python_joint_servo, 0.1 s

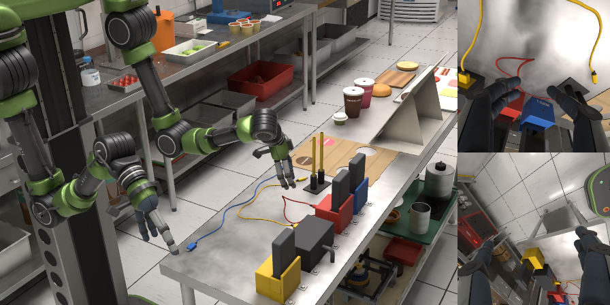R joints -5 4 133 -18 -82 -158, 538 -221 228, 32 0 -95, -88 37 -29, 126, tips 0 -75 146, 12 74 147, -12 74 147. L joints 6 12 103 -42 -107 -82, 555 346 96, 28 7 -96, -39 92 -5, 42, tips 0 30 145, 12 -29 146, -12 -29 146. Torso joints 705. Base. Camera 1273 -908 965, -53 70 -47, 82 57 -7
right.servo_j([-0.079, 0.066, 2.325, -0.309, -1.425, -2.753])
right.gripper.move(0.126)
right.move_thumb(0.000, -0.075, 0.146)
right.move_index(0.012, 0.074, 0.147)
right.move_middle(-0.012, 0.074, 0.147)
left.servo_j([0.101, 0.201, 1.795, -0.738, -1.861, -1.430])
left.gripper.move(0.042)
left.move_thumb(0.000, 0.030, 0.145)
left.move_index(0.012, -0.029, 0.146)
left.move_middle(-0.012, -0.029, 0.146)
torso.move(0.705)
base.move(0.000, 0.000, 0.000)

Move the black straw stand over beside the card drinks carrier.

right.servo_j([-0.079, 0.066, 2.324, -0.310, -1.425, -2.753])
left.servo_j([0.166, 0.121, 1.829, -0.791, -1.798, -1.263])
